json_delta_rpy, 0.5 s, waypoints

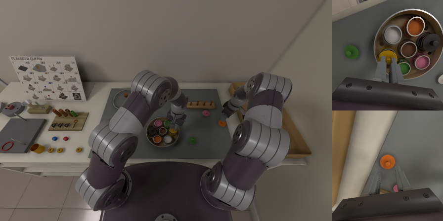R 453 -372 85, 1 1 -100, -60 80 1, 38. L 379 -50 95, -12 8 -99, 50 87 1, 13. Base. Head 0 55. Camera 16 -4 791, 57 0 -82, 0 -100 0

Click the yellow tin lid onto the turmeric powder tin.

{"right": {"position": {"x": 0.0, "y": -6.0, "z": -12.0}, "rotation": {"roll": -0.6, "pitch": -0.1, "yaw": 0.0}}, "left": {"position": {"x": -0.9, "y": 1.1, "z": 0.5}, "rotation": {"roll": -0.2, "pitch": 0.0, "yaw": -0.1}, "grip": 0.00}, "base": {"forward": 0.3, "left": -0.2, "turn_left": 0.0}}
